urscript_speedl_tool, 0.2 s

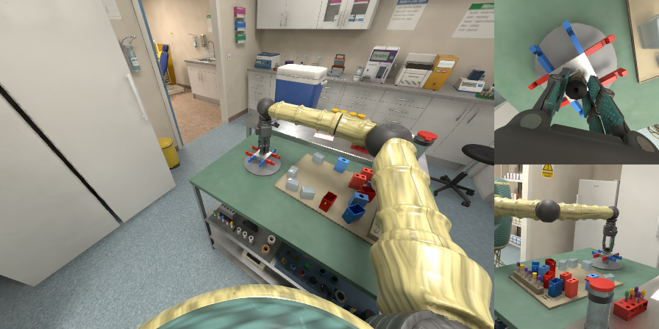R 92 521 772, 1 100 0, 14 0 -99, 33. Base. Head -12 40. Camera 640, 0 64 77, 100 0 0

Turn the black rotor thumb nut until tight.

speedl(in_tool([0.000, 0.000, 0.000, 0.00, 0.01, 0.70]), a=5)
rq_move(189)
set_base([0.000, 0.000, 0.00])
set_head([0.00, 0.00])
